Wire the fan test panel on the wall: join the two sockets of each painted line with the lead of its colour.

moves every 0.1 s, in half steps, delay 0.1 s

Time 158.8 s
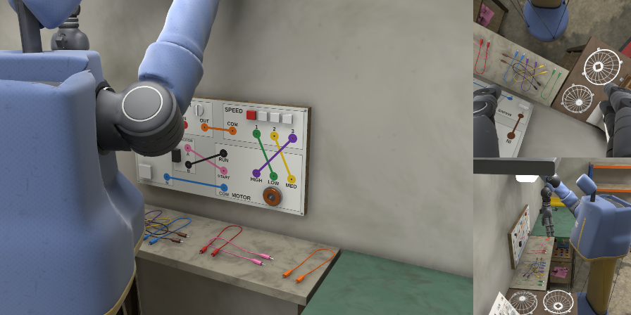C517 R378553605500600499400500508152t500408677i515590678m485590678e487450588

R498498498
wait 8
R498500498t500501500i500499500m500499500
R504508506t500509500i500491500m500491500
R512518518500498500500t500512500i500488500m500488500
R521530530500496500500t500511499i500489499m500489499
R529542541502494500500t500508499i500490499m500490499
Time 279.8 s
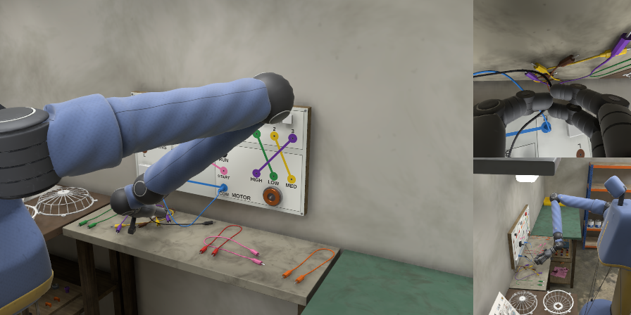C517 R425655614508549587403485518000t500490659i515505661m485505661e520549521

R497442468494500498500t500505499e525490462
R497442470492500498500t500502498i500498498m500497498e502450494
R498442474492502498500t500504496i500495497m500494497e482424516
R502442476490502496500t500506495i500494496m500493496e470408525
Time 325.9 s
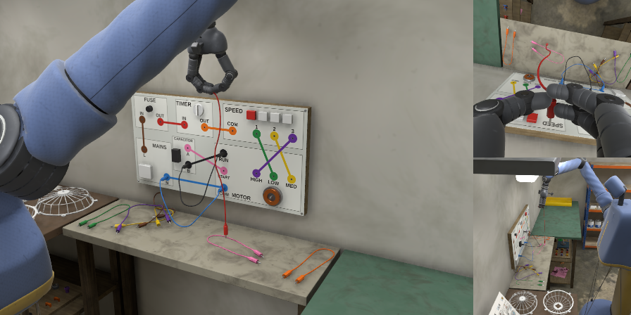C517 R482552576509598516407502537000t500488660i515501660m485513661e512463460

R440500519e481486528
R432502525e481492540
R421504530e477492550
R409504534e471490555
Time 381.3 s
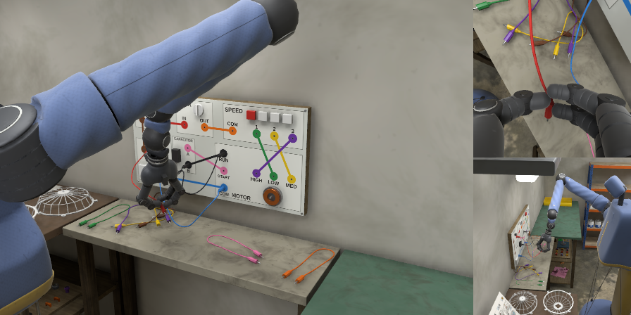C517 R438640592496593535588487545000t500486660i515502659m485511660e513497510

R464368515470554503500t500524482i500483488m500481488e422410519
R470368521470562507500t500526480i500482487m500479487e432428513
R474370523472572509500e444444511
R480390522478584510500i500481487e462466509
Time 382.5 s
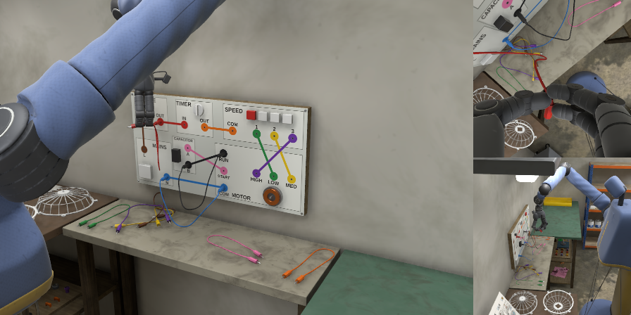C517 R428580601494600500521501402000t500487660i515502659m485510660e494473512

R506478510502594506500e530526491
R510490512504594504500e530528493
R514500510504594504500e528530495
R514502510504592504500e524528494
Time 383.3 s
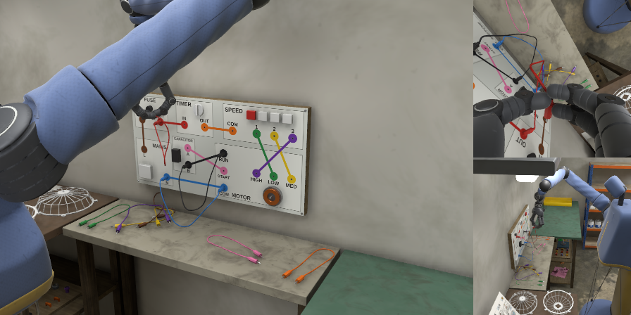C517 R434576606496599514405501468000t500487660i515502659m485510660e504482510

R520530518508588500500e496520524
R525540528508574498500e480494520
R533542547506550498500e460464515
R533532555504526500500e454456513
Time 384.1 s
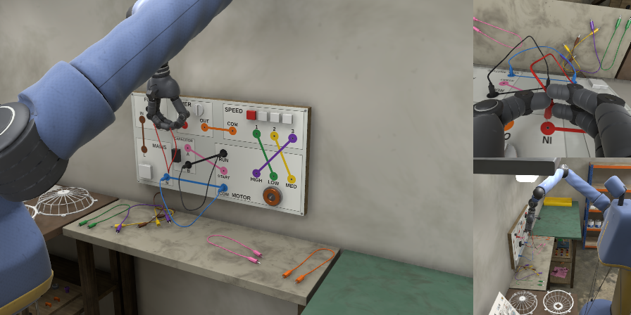C517 R446588621509598517410501543000t500487660i515502659m485510660e494477517

Rt500522484i500485490m500482489
Rt500519487i500487492m500484491
Rt500516489i500490494m500487493
Rt500514491i500492495m500489494
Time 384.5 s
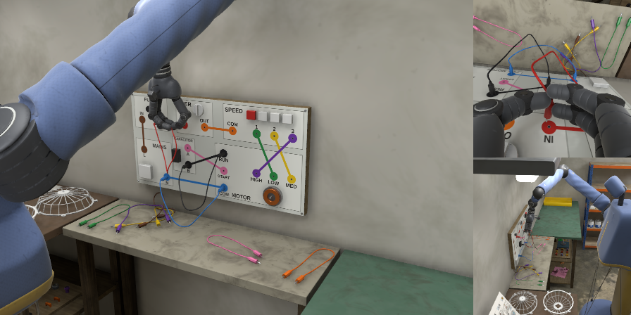C517 R446588622509598518410500543000t500487660i515502659m485510660e494477516

R496498500
hold
hold
R500500512500496498500
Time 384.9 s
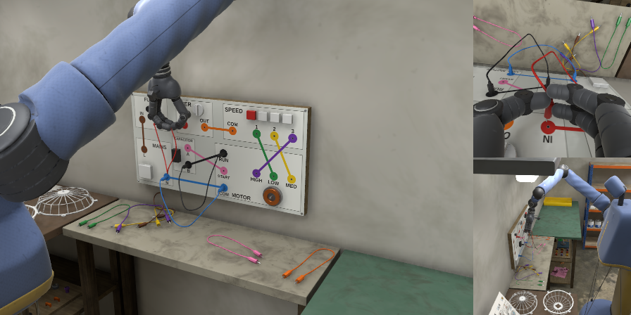C517 R446589622509598518410500543000t500487660i515502659m485510660e494477517

R506502526500492496500
R506504524500494496500
R504506514
R502504508
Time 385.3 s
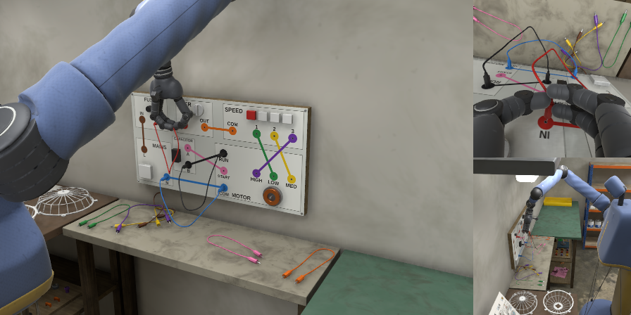C517 R448590626510598518408502539000t500487660i515502659m485510660e492478519

R502504506
R502502506
R500500506
hold
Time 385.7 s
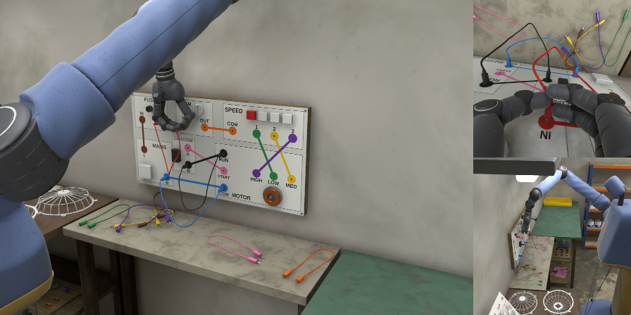C517 R449591628510598519408502540000t500487660i515502659m485510660e492479520

hold
Rt500516489i500490494m500487493
Rt500519487i500488493m500485492
Rt500520486i500487492m500484491
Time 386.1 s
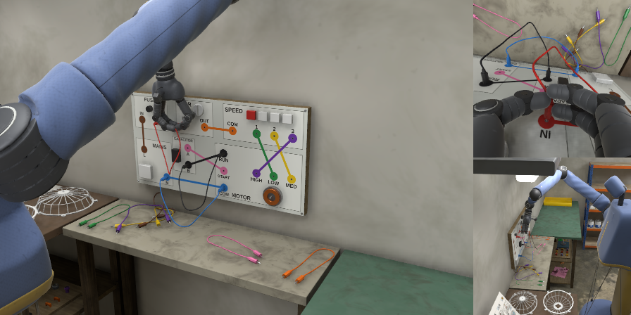C517 R449591628511598519408502540000t500487660i515502659m485510660e492479521

hold
R498496502
R498494502
R500494504t500521485i500486491m500483490
R500494506t500523483i500484490m500481489
R502496510t500525481i500482488m500479487
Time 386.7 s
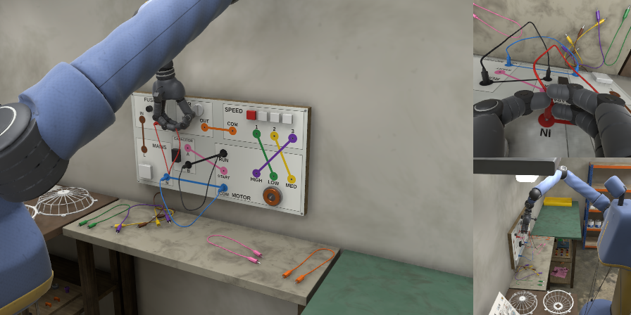C517 R449590629510598519408502540000t500487660i515502659m485510661e492479521

R506496514t500526479i500482487m500478486
R506496516
R508496518t500526480
R508496518
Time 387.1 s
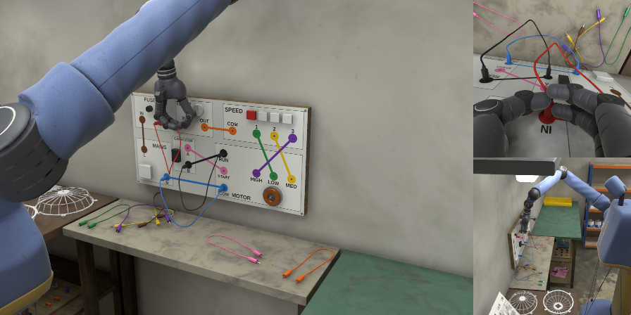C517 R450590630510598518408502540000t500487660i515502659m485510661e491480522

hold
hold
hold
R500496504500500500500m500479486e496496500
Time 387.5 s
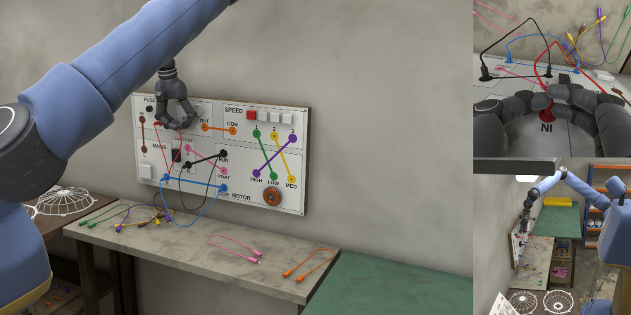C517 R450590631510598518408502539000t500487660i515502659m485510661e491480522

R496496500t500518486i500490492m500486490
R496496498t500503495i500506498m500499496
R496496498t500492499i500517501m500509499
Rt500490500i500519502m500511500
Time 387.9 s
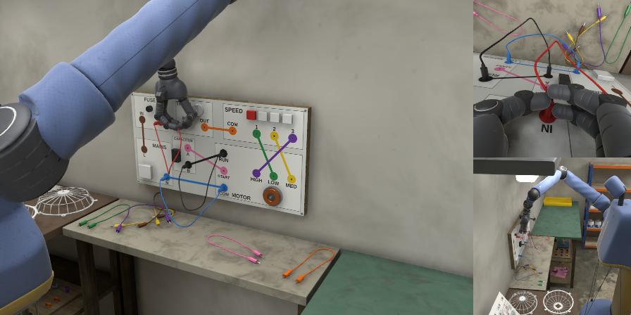C517 R451591631510598518408502540002t500485658i515508658m485512659e491479522

R494492498t500490501i500515502m500511502
R488484486t500496500i500506501m500504501
R483474472i500501500
R473472453t500501499
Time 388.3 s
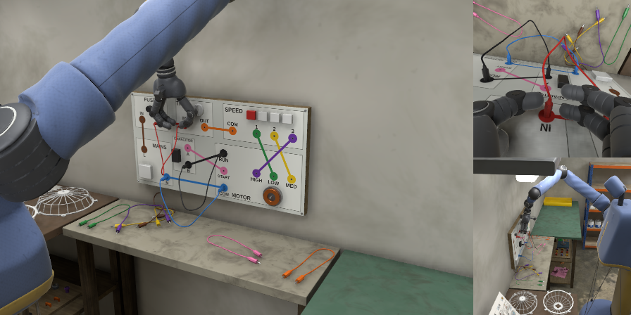C517 R449589629510598518408502539022t500477659i515521660m485521660e491478521

R465478437t500501500
R477492434498510500500e514490474
R497504436496522502500e518498476
R525518442496536504500e528512479
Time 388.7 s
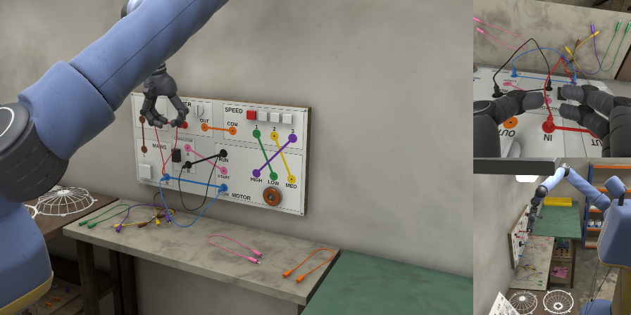C517 R445586616511598518410502544021t500478659i515521660m485521660e494474514

R549526445496548504500e525502472
R567534435494560506500e525496464
R575538423494570506500e543514459
R582542420496574506500e561538455
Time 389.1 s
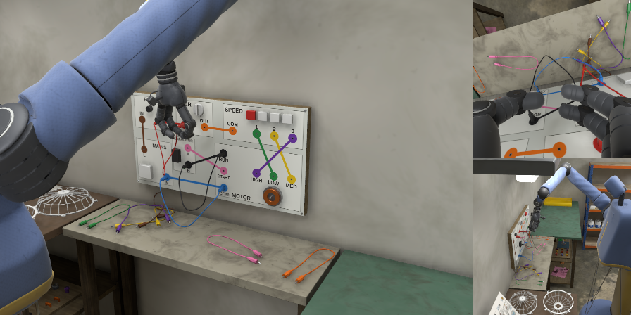C517 R459594599513599508441501581020t500478659i515521660m485521660e502475504

R584548422496574508500e569548449
R585558428498574508500e569558449
R583568436498570506500e567564451
R581578446498566506500e563570457
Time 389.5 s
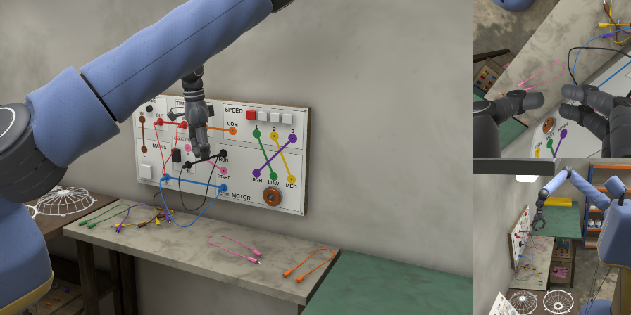C517 R476605585510599501486501599020t500478659i515521660m485521660e514483495

R579584456500562506500e561574457
R577590459502558504500e557576457
R577590459502556504500e553578455
R575588461504556504500e549576449
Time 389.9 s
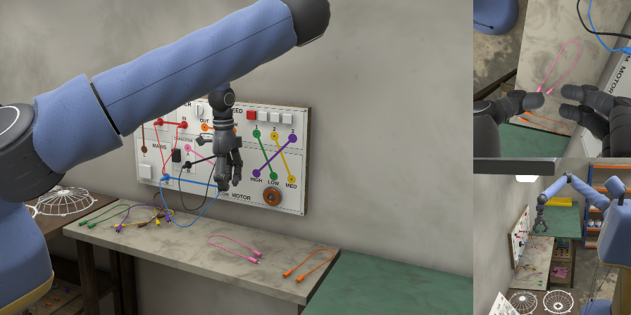C517 R494625575505600497533501594020t500478659i515521660m485521660e527499485

R573586463504556502500e545578449
R565574467504548502500e541580451
R553560473504540502500e533566455
R536544479504530500500e521544466
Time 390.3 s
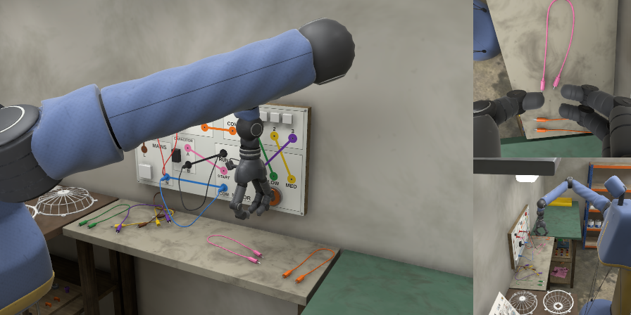C517 R510643567500600498567501574020t500478659i515521660m485521660e537515474

R524530484502520500500e512528478
R510512492502510500500
hold
hold
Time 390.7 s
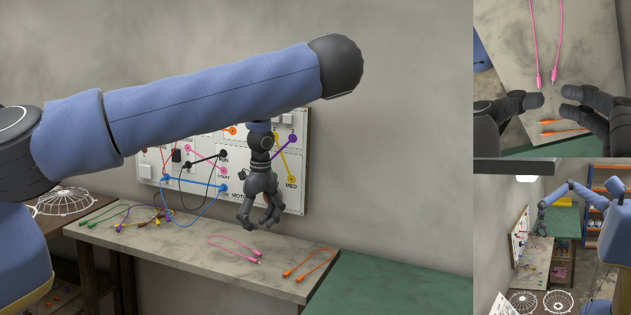C517 R515649565499600500577501564020t500478659i515521660m485521660e540522469

R498496500
hold
hold
hold
R498496498
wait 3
R494510504
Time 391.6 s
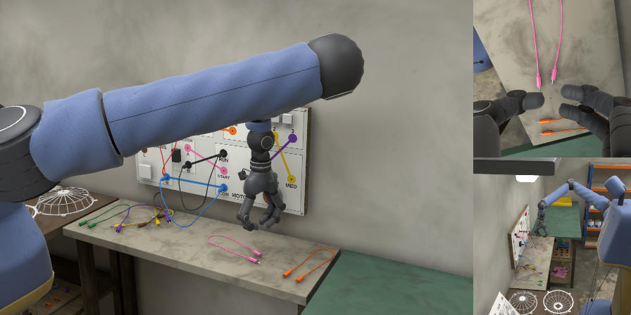C517 R515649565500600500576501565020t500478659i515521660m485521660e540522468

R492526510
R488544516
R482556520500502498500e501548532
R482566518e503564530
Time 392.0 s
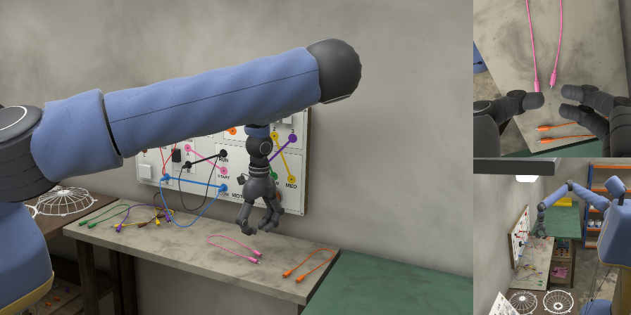C517 R514655567499600500576501565020t500478659i515521660m485521660e540525472

R484566518
R488556512502502500500
R492540506
R494528502
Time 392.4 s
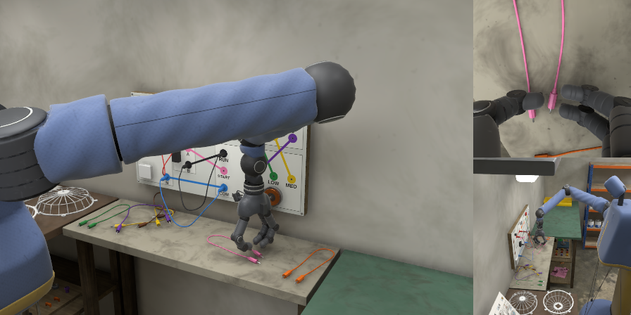C517 R511670571500600499577501563020t500478659i515521660m485521660e540536479

R496520500
hold
R498504498
hold
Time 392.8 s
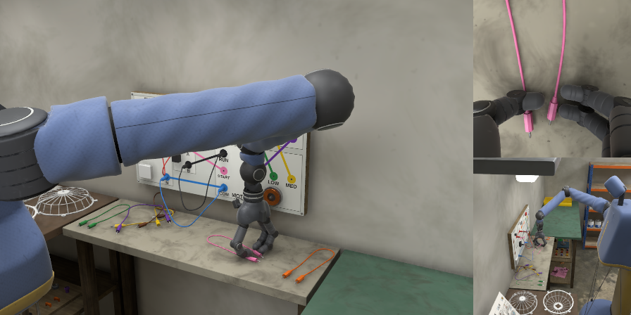C517 R511674571500600500577500563020t500478658i515521660m485521660e540539480

hold
Rt500504500i500496500m500495500
hold
Ri500496501
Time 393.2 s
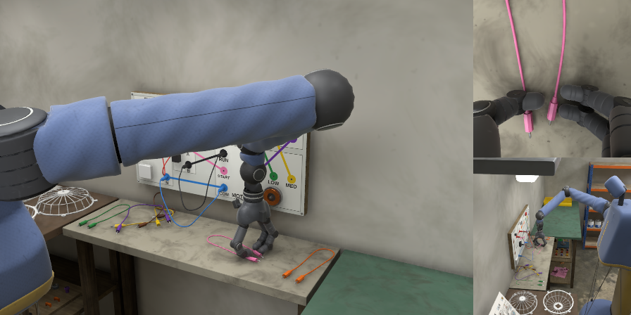C517 R511674571500600500577500563019t500479658i515520660m485520660e540539480

Rt500503501i500496501m500496501
Ri500496501m500496501
Rt500503501i500496501m500496501
Rt500503500i500495500m500495500
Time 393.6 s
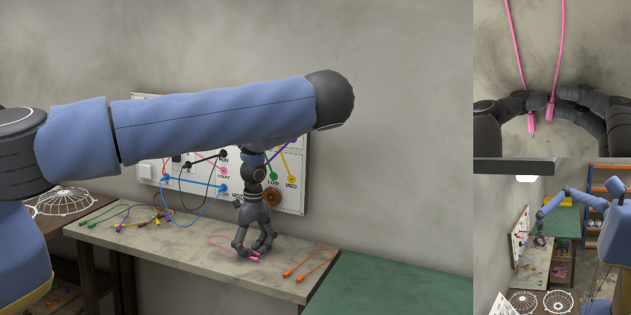C517 R511674571500600500577500563009t500483658i515515660m485514660e540539480

Rt500499500i500495500m500501500
R496504498i500495500m500501500
Ri500495500
hold
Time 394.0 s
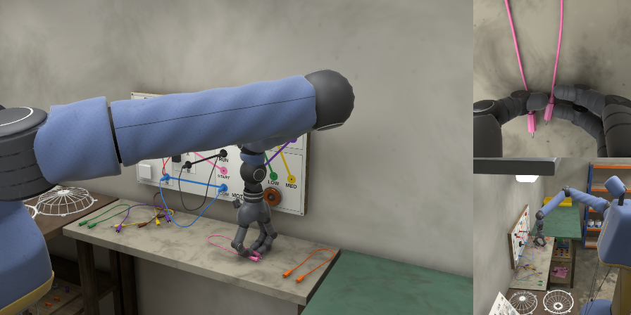C517 R511674571500600500577500563006t500483658i515510659m485513659e540539480

Ri500496501
Ri500496501
Ri500496501
Rt500504499i500498499m500497499
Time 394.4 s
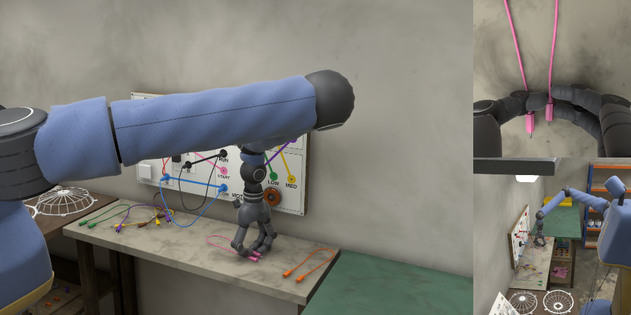C517 R511674571500600500577500563005t500482658i515506660m485513660e540539479

Rt500514493i500491494m500490495
Rt500522487i500485489m500483490
Rt500523485i500483488m500480489
R496492496t500521486
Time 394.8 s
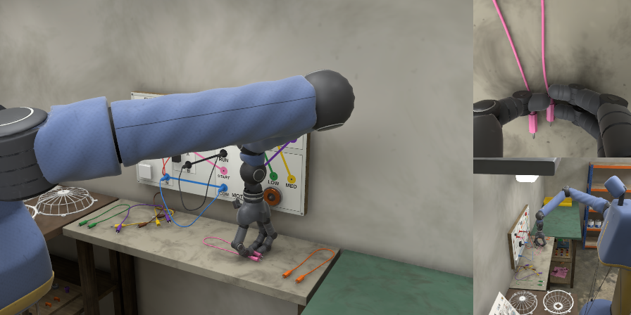C517 R511674571500600500577500563000t500487656i515503658m485513659e540539480

R494478494i500484489
R494458492t500520487i500485491e502480486
R492442490t500517489i500487492m500482491e500470486
R492440490t500514492i500489494m500485493e500474486
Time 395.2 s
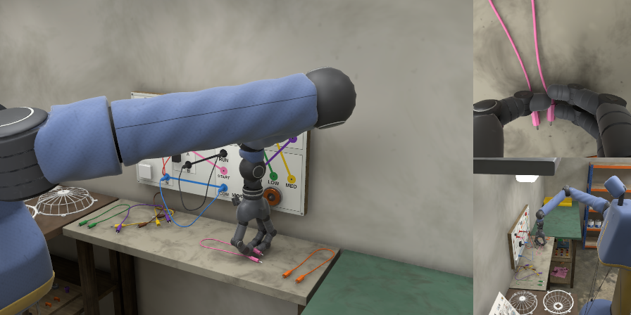C517 R510670570500600500577500563000t500487657i515502658m485513659e540537478

R492450492t500512493i500491495m500487494e500480488
R496468494t500511493i500492495m500487494
R496486498t500511494i500493495m500488494
hold
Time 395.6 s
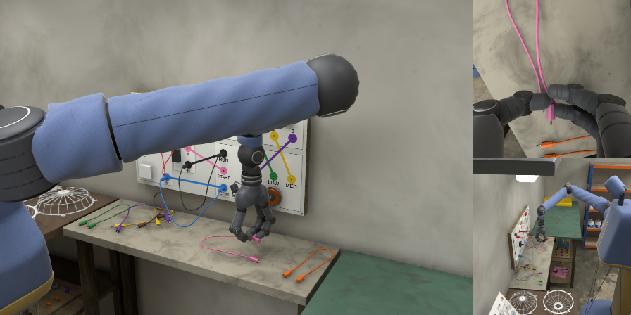C517 R509660568500600500577500563000t500487658i515502659m485513660e541531474

Rm500488494
hold
R494494498500494498500
R486486500500482496500
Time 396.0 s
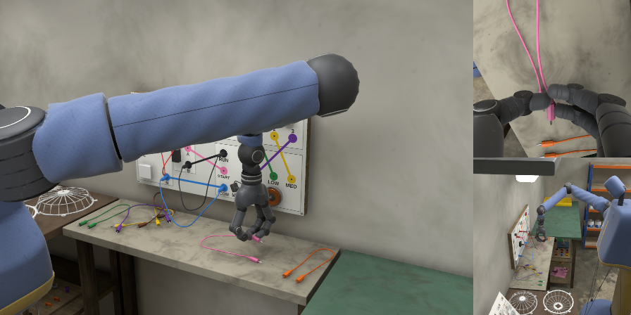C517 R509660569500600500577500563000t500487658i515502659m485513660e541531475

R476476502500468494500
R468466501502454490500
R460458501504440488500e492466506
R452450503506426486500t500513492i500490494m500486493e492460500
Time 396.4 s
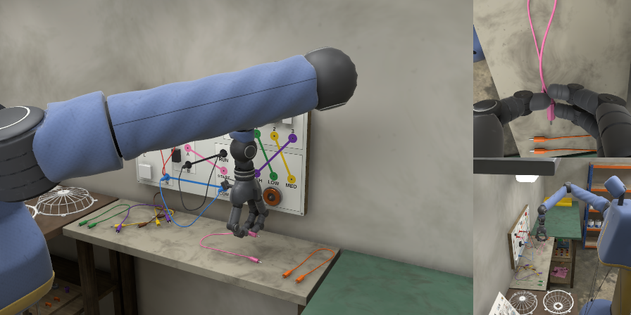C517 R504655569506600502555495583000t500487658i515503659m485513660e539525477

R446444503508418486500t500516490i500489493m500484492e496464486
R444442503512414488500t500518488i500487491m500482490e501470470
R446442503514414490500t500520486i500485490m500480489e507478454
R446444501514414492500t500522484i500483488m500479487e513488440
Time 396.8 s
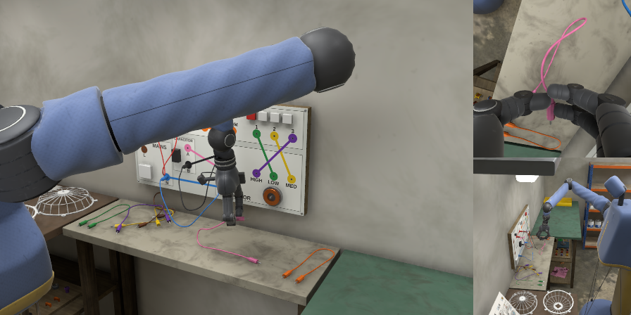C517 R494644570510598514503485599000t500487658i515502659m485513660e538518474

R446444501516412496500t500523483i500482487m500478486e515500428
R448442503518412500500m500478487e518506416
R456444517516416504500e515514432
R469446543516420506500e509514462
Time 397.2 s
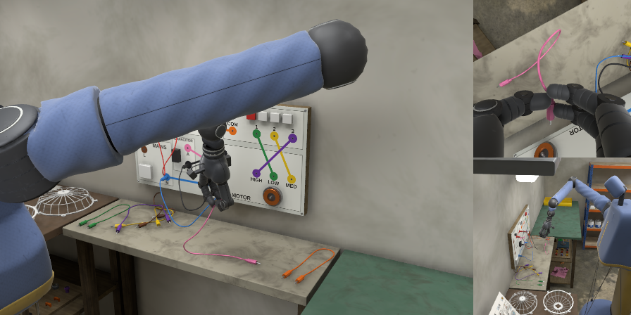C517 R483632571499595531440475576000t500487658i515502659m485512660e541516460

R491460574512438506500e502506502
R516478598506470504500e493502546
R518492604502490502500e487500570
R504496590e485500570
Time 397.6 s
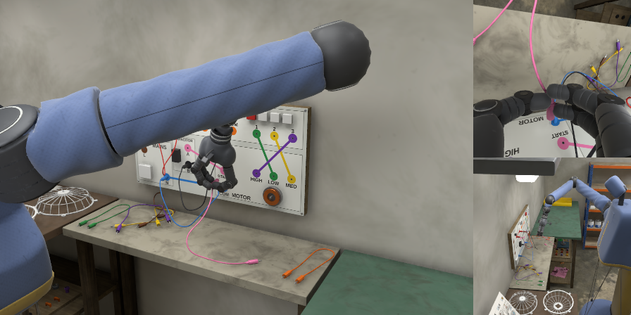C517 R480624586481592534415467541000t500487658i515502659m485512660e540516462

R493496568e487502556
R485496546e489502542
R486496526t500522485i500483489m500479488
Rt500519487i500486491m500481490
